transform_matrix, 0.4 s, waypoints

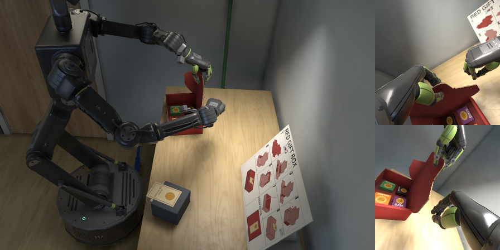R 602 -188 958, 14 35 -93, 39 84 38, 0, tips 15 39 124, 24 51 126, 6 52 125, -10 40 66, -21 40 59. L 572 -73 1062, 10 -1 -99, -99 1 -10, 9, tips 15 -33 125, 24 -57 126, 6 -58 126, -10 -40 66, -22 -39 59. Base. Camera 360 -1264 1888, 9 74 -67, 99 -11 2
right matrix: -0.912 0.385 0.142 0.602 0.411 0.842 0.351 -0.188 0.015 0.378 -0.926 0.958; gripper: 0.000; thumb: 0.015 0.039 0.124; index: 0.024 0.051 0.126; middle: 0.006 0.052 0.125; ring: -0.010 0.040 0.066; little: -0.021 0.040 0.059
left matrix: -0.010 -0.995 0.103 0.572 -1.000 0.010 -0.006 -0.073 0.005 -0.103 -0.995 1.062; gripper: 0.009; thumb: 0.015 -0.033 0.125; index: 0.024 -0.057 0.126; middle: 0.006 -0.058 0.126; ring: -0.010 -0.040 0.066; little: -0.022 -0.039 0.059
base: 0.000 0.000 0.000

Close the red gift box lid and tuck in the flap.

right matrix: -0.912 0.385 0.143 0.605 0.410 0.842 0.351 -0.163 0.015 0.379 -0.925 0.959; thumb: 0.017 0.058 0.117; index: 0.021 0.042 0.122; middle: 0.006 0.042 0.121; ring: -0.010 0.040 0.063; little: -0.021 0.040 0.057
left matrix: -0.010 -0.995 0.098 0.574 -1.000 0.010 -0.006 -0.073 0.005 -0.098 -0.995 1.061; gripper: 0.000; thumb: 0.016 -0.040 0.124; index: 0.024 -0.051 0.125; middle: 0.006 -0.051 0.126; little: -0.022 -0.039 0.058
